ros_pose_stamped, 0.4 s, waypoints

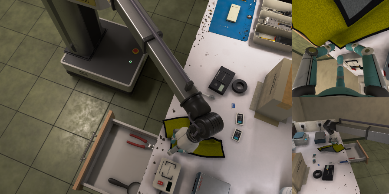R 684 -637 291, -27 -23 -94, 54 -84 5, 34, tips 0 -25 147, 21 12 147, -22 12 147. Camera 637 -836 1242, -14 35 -93, 93 36 0
pose: {position: {x: 0.6837, y: -0.6369, z: 0.2914}, orientation: {x: 0.944, y: 0.276, z: -0.163, w: 0.075}}
gripper: {position: 0.0336}
thumb: {thumb_x: 0.0000, thumb_y: -0.0247, thumb_z: 0.1465}
index: {index_x: 0.0214, index_y: 0.0122, index_z: 0.1466}
middle: {middle_x: -0.0218, middle_y: 0.0123, middle_z: 0.1470}

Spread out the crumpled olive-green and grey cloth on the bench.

pose: {position: {x: 0.6836, y: -0.6368, z: 0.2767}, orientation: {x: 0.959, y: 0.279, z: -0.045, w: 0.022}}
gripper: {position: 0.0339}
thumb: {thumb_x: 0.0000, thumb_y: -0.0245, thumb_z: 0.1468}
index: {index_x: 0.0209, index_y: 0.0118, index_z: 0.1469}
middle: {middle_x: -0.0218, middle_y: 0.0121, middle_z: 0.1470}
